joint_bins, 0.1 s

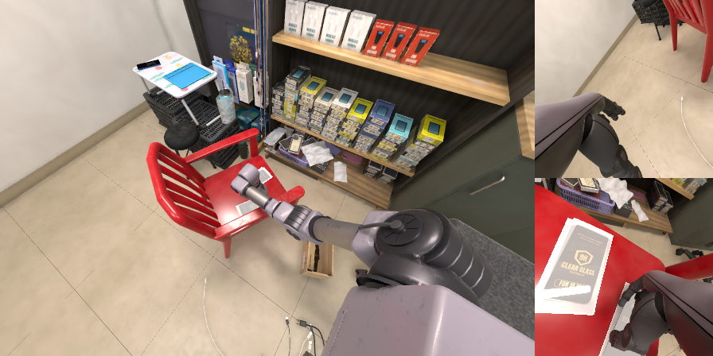R joints 25 7 54 1 -90 125, 499 -352 336, 21 40 -89, -60 -67 -44, 24, tips 15 19 124, 23 73 125, 5 44 74, -11 40 66, -27 38 60. L joints -20 12 139 0 -89 1, 320 330 527, -12 19 -97, -99 4 13, 96, tips 15 12 123, 26 -105 124, 5 -106 125, -16 -106 122, -40 -102 103. Torso joints 109. Base. Head -54 59. Camera 200 -56 1207, 30 -42 -85, -81 -58 0

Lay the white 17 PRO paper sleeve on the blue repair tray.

129 128 127 130 127 129 69 128 128 128 128 128 129 128 128 128 128 128 128 128 128 128 128 128 128 128 128 128 255 128 128 128 128 128 128 128 128 128 128 128 128 128 128 128 128 128 128 128 128 128
